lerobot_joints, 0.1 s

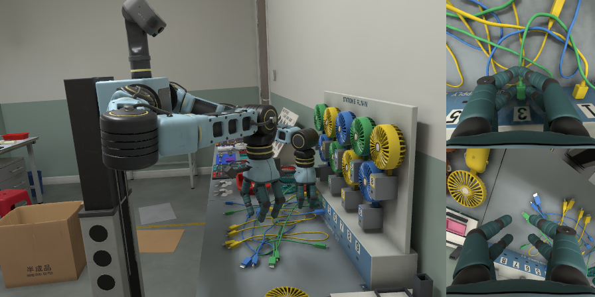R joints 63 81 -68 127 84 -89 -73, 373 -306 963, 0 0 -100, -48 88 0, 25, tips 19 -21 131, 19 21 131, -19 21 131, -19 -21 131. L joints 67 2 -79 50 66 -84 -45, 546 12 845, 0 2 -100, 5 100 2, 0, tips 19 2 130, 19 -7 131, -19 -12 131, -19 14 130. Torso joints 728. Base. Camera 304 -1063 1288, -2 98 -22, 100 0 -7
{"right_j1.pos": 62.6, "right_j2.pos": 80.6, "right_j3.pos": -67.6, "right_j4.pos": 127.1, "right_j5.pos": 83.6, "right_j6.pos": -88.9, "right_j7.pos": -72.8, "right_grip.pos": 23, "right_thumb_x.pos": 18.7, "right_thumb_y.pos": -20.9, "right_thumb_z.pos": 130.8, "right_index_x.pos": 18.6, "right_index_y.pos": 20.8, "right_index_z.pos": 130.8, "right_middle_x.pos": -18.6, "right_middle_y.pos": 20.5, "right_middle_z.pos": 130.7, "right_ring_x.pos": -18.6, "right_ring_y.pos": -21.2, "right_ring_z.pos": 130.7, "left_j1.pos": 67.3, "left_j2.pos": 1.6, "left_j3.pos": -79.5, "left_j4.pos": 50.4, "left_j5.pos": 65.8, "left_j6.pos": -83.6, "left_j7.pos": -44.9, "left_grip.pos": 0, "left_thumb_x.pos": 18.5, "left_thumb_y.pos": 1.8, "left_thumb_z.pos": 130.4, "left_index_x.pos": 18.6, "left_index_y.pos": -7.1, "left_index_z.pos": 131.4, "left_middle_x.pos": -18.6, "left_middle_y.pos": -12.0, "left_middle_z.pos": 130.6, "left_ring_x.pos": -18.6, "left_ring_y.pos": 13.9, "left_ring_z.pos": 130.1, "t1.pos": 728.1, "forward.pos": 0.0, "left.pos": 0.0, "turn_left.pos": 0.0}

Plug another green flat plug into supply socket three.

{"right_j1.pos": 62.6, "right_j2.pos": 80.1, "right_j3.pos": -67.7, "right_j4.pos": 126.5, "right_j5.pos": 83.5, "right_j6.pos": -89.1, "right_j7.pos": -73.0, "right_grip.pos": 23, "right_thumb_x.pos": 18.7, "right_thumb_y.pos": -21.0, "right_thumb_z.pos": 130.6, "right_index_x.pos": 18.6, "right_index_y.pos": 20.9, "right_index_z.pos": 130.8, "right_middle_x.pos": -18.6, "right_middle_y.pos": 20.4, "right_middle_z.pos": 130.7, "right_ring_x.pos": -18.6, "right_ring_y.pos": -21.1, "right_ring_z.pos": 130.7, "left_j1.pos": 68.0, "left_j2.pos": -1.6, "left_j3.pos": -79.1, "left_j4.pos": 43.2, "left_j5.pos": 65.9, "left_j6.pos": -82.2, "left_j7.pos": -48.5, "left_grip.pos": 0, "left_thumb_x.pos": 18.3, "left_thumb_y.pos": -30.3, "left_thumb_z.pos": 104.2, "left_index_x.pos": 18.6, "left_index_y.pos": 38.8, "left_index_z.pos": 88.4, "left_middle_x.pos": -18.6, "left_middle_y.pos": 32.8, "left_middle_z.pos": 91.9, "left_ring_x.pos": -18.6, "left_ring_y.pos": -30.2, "left_ring_z.pos": 93.7, "t1.pos": 728.1, "forward.pos": 0.0, "left.pos": 0.1, "turn_left.pos": 0.0}
